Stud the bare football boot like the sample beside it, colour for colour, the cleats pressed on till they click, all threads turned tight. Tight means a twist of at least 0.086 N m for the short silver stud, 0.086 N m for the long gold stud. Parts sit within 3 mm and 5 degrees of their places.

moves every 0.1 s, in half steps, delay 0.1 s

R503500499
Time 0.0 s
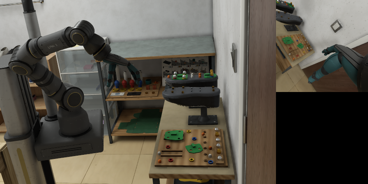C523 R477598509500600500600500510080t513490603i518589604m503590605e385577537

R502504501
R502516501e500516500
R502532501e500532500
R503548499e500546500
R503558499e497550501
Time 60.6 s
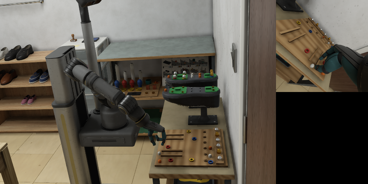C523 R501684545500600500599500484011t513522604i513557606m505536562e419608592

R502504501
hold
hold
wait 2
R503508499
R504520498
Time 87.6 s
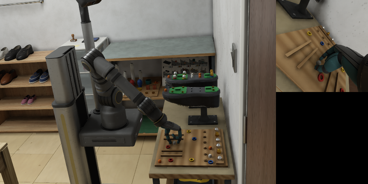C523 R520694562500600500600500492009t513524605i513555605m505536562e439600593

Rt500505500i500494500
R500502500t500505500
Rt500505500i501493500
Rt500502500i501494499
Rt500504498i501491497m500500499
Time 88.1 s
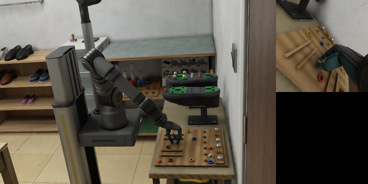C523 R520693562500600500600500493003t513529605i513553607m505537562e439600593

Rt501509496i502487495m500500497
Rt501513495i502485494
Ri502487495m500500497
Rm500500497
Ri502488496
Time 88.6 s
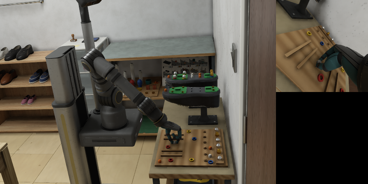C523 R520694562500600500600500492001t513530604i513550605m505537559e439600593

Rt502512496m500500497
hold
hold
R500498500m500500498
R502490501
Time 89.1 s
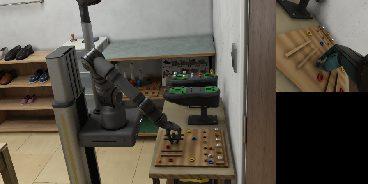C523 R520694562500600500600500492001t513530604i513551605m506537556e439600593

R504472505
R508452513m500500498
R519432534
R529420555500502500500
R537416575502504501500
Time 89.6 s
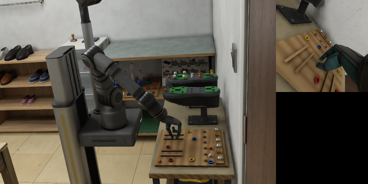C523 R522684566500600500600500492001t513530604i513550605m506537554e440595604

R542416585502504501500
R545416589502504501500
R545412589500504500500
R546412590500504500500
R548412591501504498500
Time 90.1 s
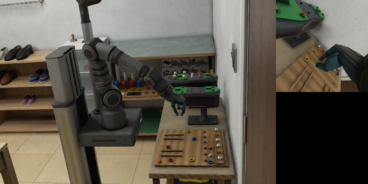C523 R531665585499600500599501489001t513530604i513550605m506537553e437593616

R548414591501504498500
R547418593501504498500
R549424597500504500500
R551436598502504501500
R550464595
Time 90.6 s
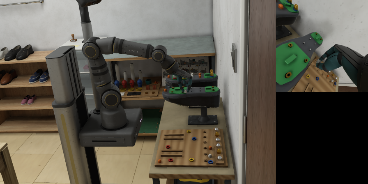C523 R542646606500600499599500486001t513530604i513550605m506537553e439592620

R545494584503502499500
R532520557501502498500
R516530530
R505524510
R502514501
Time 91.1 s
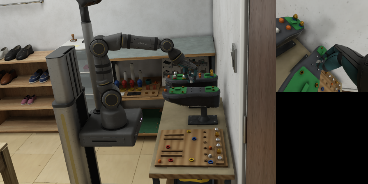C523 R549647620500600500599500484001t513530604i513550605m506537553e445592622

hold
hold
hold
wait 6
R502506497
R501512496
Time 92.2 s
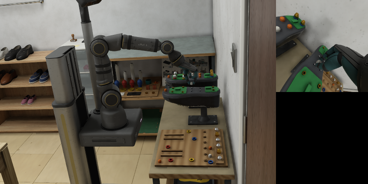C523 R549648620500600500599500484001t513530604i513550605m506537553e445592622

R501516496
R499518497
R501516498
R501514498
R501510498
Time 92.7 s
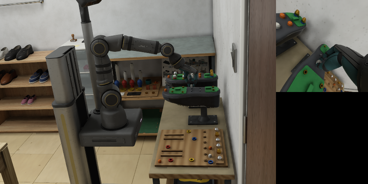C523 R549651620500600500599500484001t513530604i513550605m506537553e446592622

R500508500
R500506500
R500506500
hold
hold
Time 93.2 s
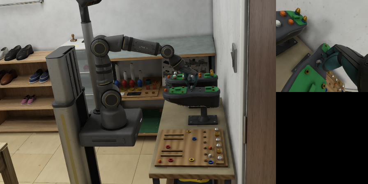C523 R549653620500600500599500484001t513530604i513550605m506537553e446592622

hold
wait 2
R501502498t502516494i502485494m500501499
R501504498t502512496i502488496
Rt501504499i501496499m499500500
Rt500499500i500501500m500499501
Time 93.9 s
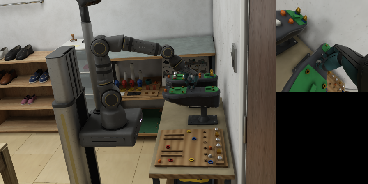C523 R549654620500600500599500484001t514530604i513550605m506538552e446592622

R501500498t500499500i500502500
Rt499498500i499502500
Rt500498500i500503500
hold
Ri500503500
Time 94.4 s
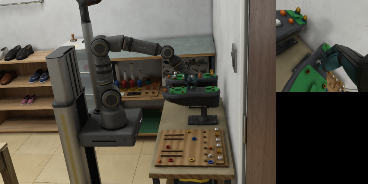C523 R549654620500600500599500484005t513527605i513553605m506537553e446592622

hold
R501498498
R503494499i499501500
R506486499m500500501
R506480499t499503500i500498500m500500509
R506482499t499505500i500495500
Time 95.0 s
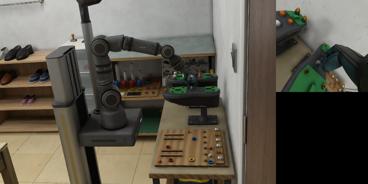C523 R549653620500600500599500484007t514526604i512555605m506537554e446592622

R506488499
Rt500505500i501495500
Rt500505500i501495500
R501502498i501495500
R501504498t500505500i501495500
